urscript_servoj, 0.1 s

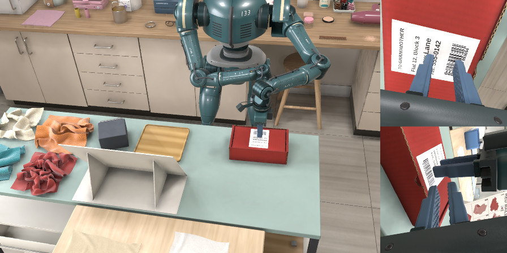R joints 35 -14 -80 88 -38 -92 -15, 440 162 121, 95 1 -32, 32 0 95, 13. L joints 71 32 -72 83 72 -95 -42, 529 168 93, 2 1 -100, -100 -1 -2, 28. Torso joints 388. Base. Camera 1833 211 1273, -73 -19 -66, -20 98 -6
servoj([0.6123, -0.2486, -1.3913, 1.5295, -0.6669, -1.6132, -0.2674]) # right
rq_move(224) # right
servoj([1.2348, 0.5563, -1.2552, 1.4525, 1.2504, -1.6534, -0.7248]) # left
rq_move(190) # left
set_torso([0.388])
set_base([0.000, 0.000, 0.0000])

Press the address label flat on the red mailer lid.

servoj([0.6119, -0.2486, -1.3916, 1.5287, -0.6681, -1.6125, -0.2651]) # right
servoj([1.2170, 0.5572, -1.2604, 1.4510, 1.2413, -1.6384, -0.7254]) # left
set_base([0.000, 0.000, 0.0002])
